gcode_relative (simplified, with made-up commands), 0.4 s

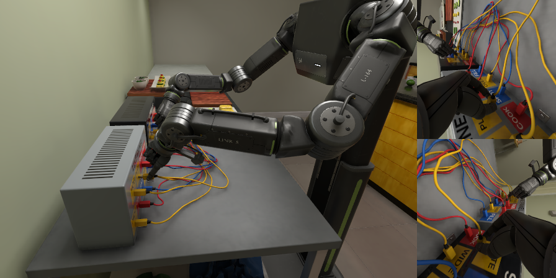R 633 -76 110, 58 -3 -81, -10 99 -10, 3, tips 15 28 104, 13 49 105, 5 38 52, -9 36 47, -18 35 43. L 632 218 111, 58 15 -80, 5 98 22, 2, tips 16 -29 104, 16 -50 105, 6 -38 53, -9 -36 47, -18 -35 42. Base. Camera 543 731 460, -11 -89 -44, -99 11 2

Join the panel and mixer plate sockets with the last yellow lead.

T1 G91 G1 X-8.3 Y-0.3 Z-2.1 A0.0 B0.1 C0.1 S5.1
T1 M100 (thumb) 1.7 -15.5 4.9
T1 M100 (index) -2.4 17.1 5.6
T2 G91 G1 X-8.6 Y0.2 Z-1.8 A0.0 B0.0 C0.0 S4.5
T2 M100 (thumb) -0.1 16.1 5.2
T2 M100 (index) -0.6 -17.5 6.6
